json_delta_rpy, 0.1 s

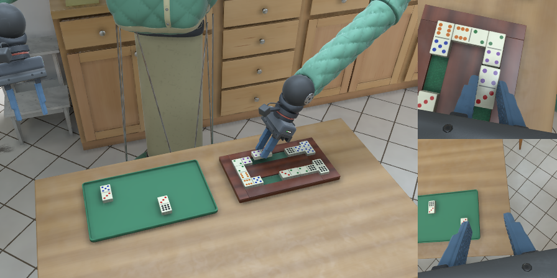R 741 -188 1164, 48 26 -84, 48 -88 0, 47. L 550 370 912, 23 -40 -89, -93 -36 -8, 27. Camera 1547 276 1809, -76 -5 -65, -7 100 1

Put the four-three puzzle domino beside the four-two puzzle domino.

{"left": {"position": {"x": 0.0, "y": -0.1, "z": -1.8}, "grip": 0.17}}
